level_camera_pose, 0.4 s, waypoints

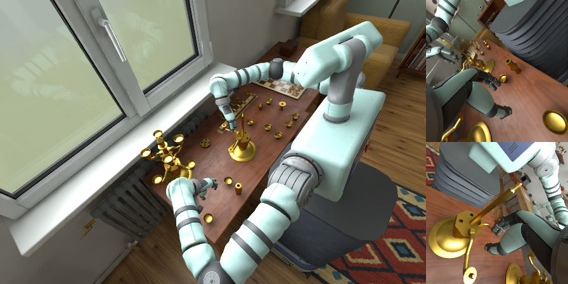R 3 722 645, -2 100 -2, 32 -2 -95, 26, tips 12 19 105, 20 58 106, 5 59 105. L -105 787 350, 1 100 0, -65 0 -76, 48, tips 12 -9 104, 20 -70 105, 6 -69 105. Base. Camera 909, -9 79 61, 99 11 0
R501681411498600498532498405026t500500500i500500500m500500500 L474697337501600500435500424048t500500500i500500500m500500500 B500500500

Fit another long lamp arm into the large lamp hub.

R508688437499600500483500401027 L474697338500600500435500424048i500500499
